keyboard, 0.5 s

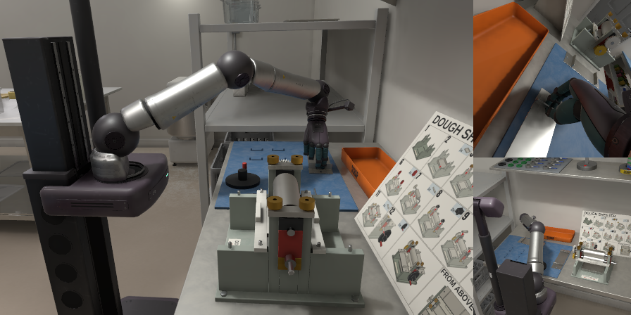R 258 413 1058, 1 100 8, -15 8 -99, 0, tips 15 40 124, 24 54 125, 6 54 125, -10 40 63, -21 39 57. Base. Camera 439, -1 34 94, 100 2 0

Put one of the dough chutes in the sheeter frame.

> r33 ring 0 0 -4 little 0 0 -2
